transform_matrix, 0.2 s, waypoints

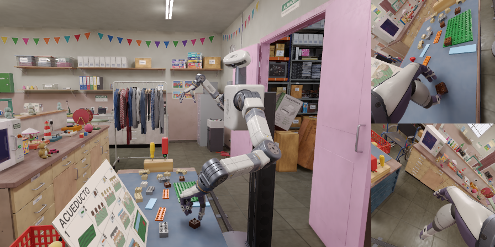R 339 -477 451, 0 0 -100, 100 0 0, 96, tips 15 -12 123, 21 106 124, 4 106 125, -13 107 122, -28 104 102. L 401 592 63, 0 1 -100, -68 73 1, 42, tips 14 -18 124, 24 -75 125, 6 -75 125, -10 -40 66, -21 -39 60. Base. Camera 491 1399 522, -7 -99 -13, -100 7 0
right matrix: 0.000 1.000 0.001 0.339 1.000 0.000 0.000 -0.477 0.000 0.001 -1.000 0.451; gripper: 0.096; thumb: 0.015 -0.012 0.123; index: 0.021 0.106 0.124; middle: 0.004 0.106 0.125; ring: -0.013 0.107 0.122; little: -0.028 0.104 0.102
left matrix: -0.730 -0.683 -0.004 0.401 -0.683 0.730 0.006 0.592 -0.001 0.007 -1.000 0.063; gripper: 0.042; thumb: 0.014 -0.018 0.124; index: 0.024 -0.075 0.125; middle: 0.006 -0.075 0.125; ring: -0.010 -0.040 0.066; little: -0.021 -0.039 0.060
base: 0.000 0.000 0.000

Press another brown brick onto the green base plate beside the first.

left matrix: -0.771 -0.637 0.000 0.400 -0.637 0.771 -0.002 0.592 0.001 -0.002 -1.000 0.053; thumb: 0.015 -0.018 0.124
